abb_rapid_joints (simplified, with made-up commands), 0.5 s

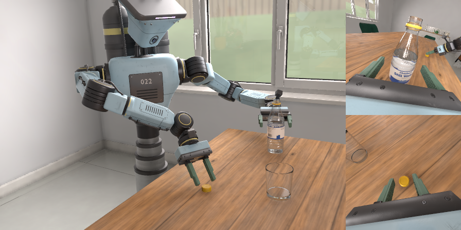R joints 91 -4 -115 82 -136 60 -84, 535 115 795, 68 18 -71, 25 -97 0, 48. L joints 127 141 -130 116 137 -40 -81, 313 476 871, 90 -41 -13, -41 -91 0, 98. Torso joints 172. Camera 1469 -149 1295, -94 17 -28, 20 98 -6
T_ROB_R: MoveAbsJ [90.8,-3.8,-114.7,82.5,-136.4,59.6,-84.4], v10, fine, tool0;
T_ROB_R: g_MoveTo 47.8;
T_ROB_L: MoveAbsJ [127.1,140.6,-130.3,115.8,136.9,-39.7,-80.9], v10, fine, tool0;
T_ROB_L: g_MoveTo 98.0;
Set_torso [172.0];

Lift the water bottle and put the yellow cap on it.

T_ROB_R: MoveAbsJ [88.7,-4.8,-115.7,79.5,-137.7,57.9,-84.4], v40, fine, tool0;
T_ROB_R: g_MoveTo 42.8;
T_ROB_L: MoveAbsJ [130.1,136.3,-135.4,116.0,135.1,-33.6,-78.6], v80, fine, tool0;
T_ROB_L: g_MoveTo 83.4;
